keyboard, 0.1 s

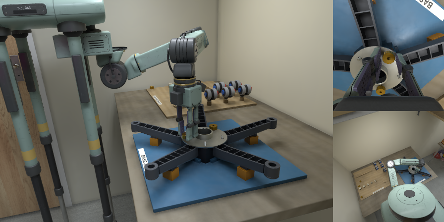R 44 328 690, 0 100 0, -68 0 73, 31. Base. Camera 419, -2 35 94, 100 6 0

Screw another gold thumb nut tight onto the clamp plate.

> x10
